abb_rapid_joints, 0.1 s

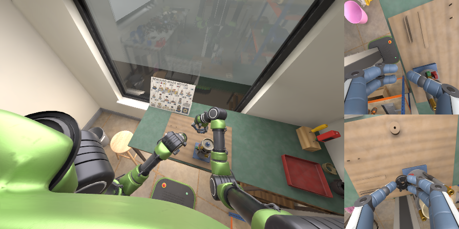R joints -15 12 102 34 -98 120, 517 -52 213, 0 -6 -100, -10 -99 6, 21, tips 0 -19 144, 12 19 146, -12 19 147. L joints -35 -17 133 -7 -79 -170, 347 54 218, -3 1 -100, 92 -39 -3, 17, tips 0 18 129, 12 -16 130, -12 -16 130. Torso joints 802. Base. Camera 102 22 947, 54 17 -82, 29 -96 0
T_ROB_R: MoveAbsJ [-14.8,11.9,102.3,33.9,-97.7,119.8], vmax, fine, tool0;
T_ROB_R: g_MoveTo 20.9;
T_ROB_R: Set_thumb [0.0,-18.9,144.3];
T_ROB_R: Set_index [11.5,19.1,146.5];
T_ROB_R: Set_middle [-11.5,19.2,146.7];
T_ROB_L: MoveAbsJ [-34.5,-16.7,133.5,-7.2,-79.3,-169.5], vmax, fine, tool0;
T_ROB_L: g_MoveTo 16.6;
T_ROB_L: Set_thumb [0.0,17.8,129.2];
T_ROB_L: Set_index [11.5,-15.7,130.0];
T_ROB_L: Set_middle [-11.5,-16.0,130.0];
Set_torso [802.0];
Set_base [0.0,0.0,0.0];

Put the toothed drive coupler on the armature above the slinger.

T_ROB_R: MoveAbsJ [-11.7,8.4,114.4,35.8,-107.3,121.9], vmax, fine, tool0;
T_ROB_R: g_MoveTo 6.3;
T_ROB_R: Set_thumb [0.0,-5.6,139.2];
T_ROB_R: Set_index [11.5,6.3,142.3];
T_ROB_R: Set_middle [-11.5,5.2,141.8];
T_ROB_L: MoveAbsJ [-34.6,-16.7,133.5,-7.3,-79.2,-169.5], vmax, fine, tool0;
T_ROB_L: g_MoveTo 16.7;
T_ROB_L: Set_thumb [0.0,17.8,129.1];
T_ROB_L: Set_index [11.5,-15.8,130.0];
T_ROB_L: Set_middle [-11.5,-16.1,129.9];
Set_base [0.0,0.1,0.0];
